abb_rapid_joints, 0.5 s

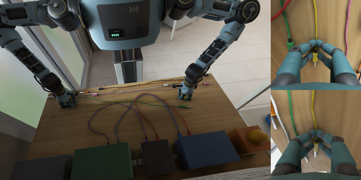R joints 55 100 -113 129 50 -44 51, 202 -389 16, 0 -1 -100, 99 -10 0, 0, tips 19 -3 131, 19 7 132, -19 12 131, -19 -11 130. L joints 51 83 -102 129 49 -57 51, 257 303 16, 0 0 -100, -99 16 0, 0, tips 19 6 132, 19 -5 133, -19 -14 131, -19 10 130. Torso joints 795. Base. Camera 635 -18 674, -59 5 -81, 13 99 -4
T_ROB_R: MoveAbsJ [55.3,100.4,-113.2,128.8,49.8,-44.4,50.7], vmax, fine, tool0;
T_ROB_R: g_MoveTo 0.0;
T_ROB_R: Set_thumb [19.0,-3.4,131.4];
T_ROB_R: Set_index [18.6,6.6,131.8];
T_ROB_R: Set_middle [-18.6,12.0,130.5];
T_ROB_R: Set_ring [-18.6,-11.4,130.2];
T_ROB_L: MoveAbsJ [50.7,82.6,-101.7,129.3,48.6,-57.1,50.7], vmax, fine, tool0;
T_ROB_L: g_MoveTo 0.0;
T_ROB_L: Set_thumb [18.5,5.8,132.1];
T_ROB_L: Set_index [18.6,-5.4,132.6];
T_ROB_L: Set_middle [-18.6,-14.0,130.6];
T_ROB_L: Set_ring [-18.6,10.5,130.2];
Set_torso [794.6];
Set_base [0.0,0.0,0.0];

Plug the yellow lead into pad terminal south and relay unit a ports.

T_ROB_R: MoveAbsJ [55.1,105.3,-111.4,132.9,51.3,-46.1,47.6], vmax, fine, tool0;
T_ROB_R: Set_thumb [18.9,25.0,111.3];
T_ROB_R: Set_index [18.6,-33.7,99.5];
T_ROB_R: Set_middle [-18.6,-26.3,103.7];
T_ROB_R: Set_ring [-18.6,25.6,104.4];
T_ROB_L: MoveAbsJ [51.2,86.3,-101.1,134.0,49.4,-59.1,50.8], vmax, fine, tool0;
T_ROB_L: Set_thumb [18.5,-23.1,111.7];
T_ROB_L: Set_index [18.6,37.0,98.0];
T_ROB_L: Set_middle [-18.6,24.2,104.7];
T_ROB_L: Set_ring [-18.6,-26.2,103.5];
Set_base [0.0,-0.1,0.0];
